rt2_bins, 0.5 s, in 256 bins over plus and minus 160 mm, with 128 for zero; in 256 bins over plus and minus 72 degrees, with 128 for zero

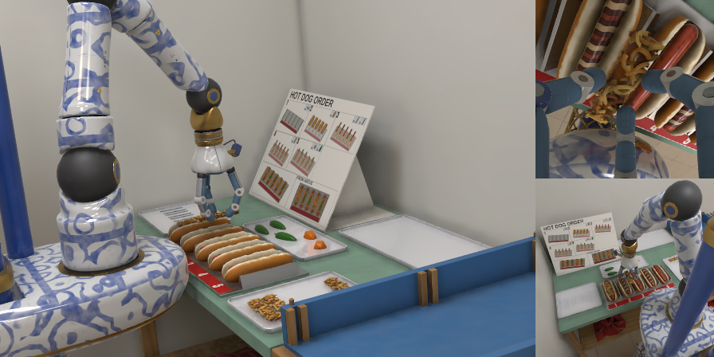R 353 136 92, 0 -1 -100, 0 -100 1, 34, tips 0 -26 146, 20 13 146, -21 13 146. Base. Camera -300 -1544 609, 41 88 -24, 89 -44 -9

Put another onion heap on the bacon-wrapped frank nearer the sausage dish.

0 128 134 126 127 128 128 220 128 128 128 128 128 128 128 128 128 128 128 128
